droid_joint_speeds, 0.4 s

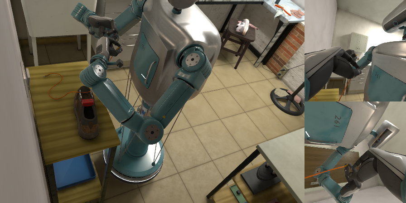R joints 29 17 -15 121 123 -77 -96, 301 -17 401, 10 97 -23, -79 22 57, 6, tips 15 32 124, 15 62 125, 6 44 74. L joints 49 28 -36 108 132 -77 -1, 279 31 402, -82 -40 -42, -20 88 -44, 0, tips 15 -37 124, 16 -55 125, 7 -45 64. Torso joints 408. Base. Camera 604 781 1010, -42 -54 -73, -89 38 23

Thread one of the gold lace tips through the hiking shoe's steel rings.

[0.36, -0.06, 0.03, 0.19, 0.00, -0.10, -0.09, 0.93, 0.000, 0.000, 0.000, 0.000, 0.000, 0.000, 0.000, 0.000, 0.000, -0.13, -0.01, 0.07, 0.09, 0.28, 0.28, 0.43, 1.00, 0.000, 0.000, 0.000, 0.000, 0.000, 0.000, 0.000, 0.000, 0.000, 0.000, 0.000, 0.000, 0.000]
